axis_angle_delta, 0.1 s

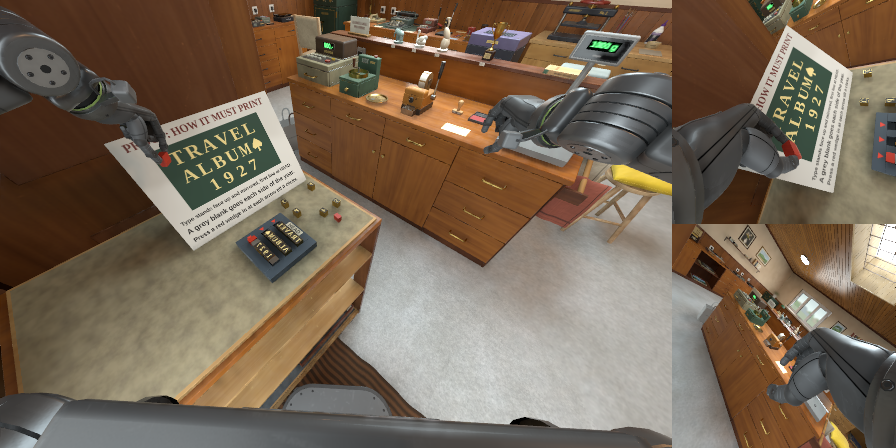R 545 -266 316, 47 0 -88, 88 0 47, 19, tips 12 18 104, 13 61 105, 6 37 63, -9 34 55, -18 33 50. L 510 373 285, -8 -3 -100, -98 -16 9, 9, tips 13 -24 104, 13 -53 105, 6 -38 52, -8 -34 48, -18 -34 43. Base. Camera 130 4 536, 65 3 -76, 5 -100 0

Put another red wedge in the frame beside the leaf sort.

right position: 0.0 0.0 0.0; gripper: 1.9; thumb: 0.0 0.0 0.0; index: 0.0 0.0 0.0; middle: 0.0 0.0 0.0; ring: 0.0 0.0 0.0; little: 0.1 0.0 0.0
left position: 0.0 -5.9 -4.0; rotation: -0.11 -0.12 -0.99 12.7; gripper: 0.0; thumb: 0.1 -1.3 -0.5; index: 0.2 1.4 -0.5; middle: 0.0 0.0 0.0; ring: 0.0 0.0 0.0; little: 0.0 0.0 0.0
base: 0.0 0.0 0.0
